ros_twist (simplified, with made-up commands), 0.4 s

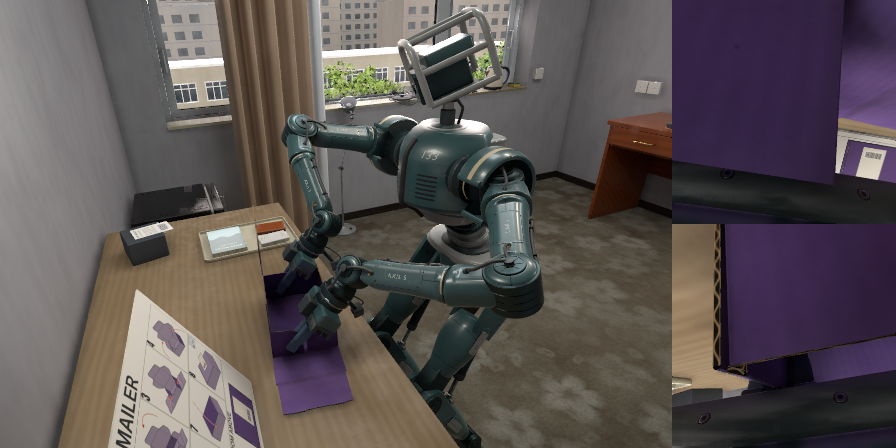R 507 -17 833, 62 -11 -78, 19 98 1, 6. L 545 196 830, 66 -12 -74, 19 98 0, 1. Base. Camera 719 863 1437, -35 -83 -43, -91 41 -4

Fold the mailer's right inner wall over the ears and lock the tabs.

right_twist: {linear: {x: 0.002, y: -0.003, z: -0.035}, angular: {x: 0.00, y: 0.00, z: 0.00}}
right_gripper: {position: 0.007}
left_twist: {linear: {x: 0.000, y: 0.000, z: 0.000}, angular: {x: 0.00, y: 0.00, z: 0.00}}
left_gripper: {position: 0.000}
cmd_vel: {linear: {x: 0.000, y: 0.000}, angular: {z: 0.000}}
